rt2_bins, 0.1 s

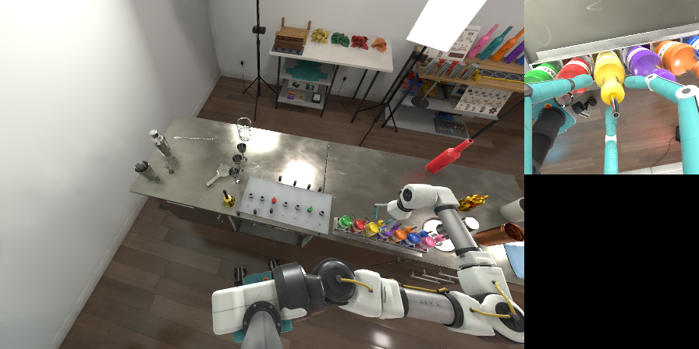R 210 -628 204, -6 -3 -100, -90 -42 7, 45, tips 0 -34 200, 23 13 202, -24 13 201. Base. Camera 35 -25 1158, 49 -8 -87, -17 -98 -1

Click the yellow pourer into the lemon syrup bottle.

0 128 128 129 128 128 128 181 128 128 128 127 128 128 128 128 128 128 128 128
